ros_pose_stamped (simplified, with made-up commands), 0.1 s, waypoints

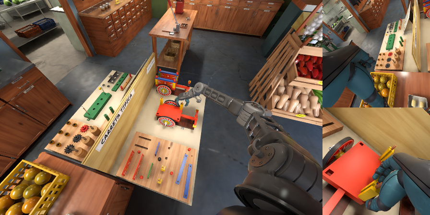R 481 -597 1026, 1 -3 -100, 88 48 -1, 48, tips 15 15 124, 24 78 125, 6 79 125, -10 40 65. L 420 401 1542, 0 0 -100, -88 47 0, 96, tips 15 12 123, 21 -106 124, 4 -106 125, -13 -107 122. Base. Head -48 55. Camera 209 -54 1804, 39 -43 -81, -74 -67 0
right_pose: {position: {x: 0.4807, y: -0.5973, z: 1.0264}, orientation: {x: 0.510, y: 0.860, z: -0.011, w: 0.010}}
right_gripper: {position: 0.0479}
right_thumb: {thumb_x: 0.0154, thumb_y: 0.0153, thumb_z: 0.1245}
right_index: {index_x: 0.0237, index_y: 0.0777, index_z: 0.1253}
right_middle: {middle_x: 0.0061, middle_y: 0.0785, middle_z: 0.1252}
right_ring: {ring_x: -0.0101, ring_y: 0.0404, ring_z: 0.0646}
left_pose: {position: {x: 0.4200, y: 0.4012, z: 1.5416}, orientation: {x: 0.513, y: -0.859, z: 0.001, w: 0.001}}
left_gripper: {position: 0.0960}
left_thumb: {thumb_x: 0.0151, thumb_y: 0.0120, thumb_z: 0.1231}
left_index: {index_x: 0.0211, index_y: -0.1057, index_z: 0.1242}
left_middle: {middle_x: 0.0040, middle_y: -0.1062, middle_z: 0.1253}
left_ring: {ring_x: -0.0125, ring_y: -0.1069, ring_z: 0.1215}
base: {forward: 0.0000, left: 0.0000, turn_left: 0.000}
head: {pan: -0.830, tilt: 0.952}

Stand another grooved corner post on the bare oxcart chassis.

right_pose: {position: {x: 0.4807, y: -0.5973, z: 1.0275}, orientation: {x: 0.516, y: 0.857, z: -0.007, w: 0.009}}
right_thumb: {thumb_x: 0.0155, thumb_y: 0.0148, thumb_z: 0.1240}
right_index: {index_x: 0.0237, index_y: 0.0780, index_z: 0.1252}
right_middle: {middle_x: 0.0069, middle_y: 0.0791, middle_z: 0.1251}
right_ring: {ring_x: -0.0100, ring_y: 0.0404, ring_z: 0.0658}
left_pose: {position: {x: 0.4198, y: 0.4013, z: 1.5414}, orientation: {x: 0.514, y: -0.858, z: 0.000, w: 0.003}}
base: {forward: 0.0001, left: 0.0000, turn_left: 0.000}
head: {pan: -0.820, tilt: 0.955}
